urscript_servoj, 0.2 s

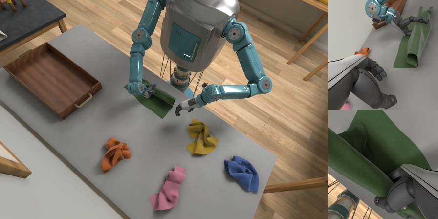R joints 69 -9 -82 27 90 -103 37, 380 -9 846, -97 -1 -24, 24 0 -97, 11, tips 15 34 122, 21 60 124, 4 61 124. L joints 28 61 -34 120 60 -59 3, 435 247 901, 0 1 -100, -77 64 0, 50, tips 15 -14 124, 21 -79 125, 4 -79 125. Torso joints 325. Base. Camera 949 357 1792, -44 -20 -87, -60 79 12
servoj([1.2091, -0.1604, -1.4382, 0.4755, 1.5719, -1.7982, 0.6438]) # right
rq_move(225) # right
set_thumb([0.015, 0.034, 0.122]) # right
set_index([0.021, 0.060, 0.124]) # right
set_middle([0.004, 0.061, 0.124]) # right
servoj([0.4955, 1.0590, -0.6010, 2.0950, 1.0415, -1.0275, 0.0592]) # left
rq_move(122) # left
set_thumb([0.015, -0.014, 0.124]) # left
set_index([0.021, -0.079, 0.125]) # left
set_middle([0.004, -0.079, 0.125]) # left
set_torso([0.325])
set_base([0.000, 0.000, 0.0000])

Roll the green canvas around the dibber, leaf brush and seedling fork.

servoj([1.2070, -0.1460, -1.4371, 0.5075, 1.5719, -1.7949, 0.6609]) # right
rq_move(255) # right
set_thumb([0.016, 0.041, 0.121]) # right
set_index([0.021, 0.054, 0.123]) # right
set_middle([0.004, 0.059, 0.123]) # right
servoj([0.4878, 1.0474, -0.5975, 2.1338, 0.9854, -1.0488, 0.1393]) # left
rq_move(90) # left
set_thumb([0.015, -0.005, 0.124]) # left
set_index([0.021, -0.088, 0.125]) # left
set_middle([0.004, -0.088, 0.125]) # left
set_base([0.000, 0.000, 0.0001])
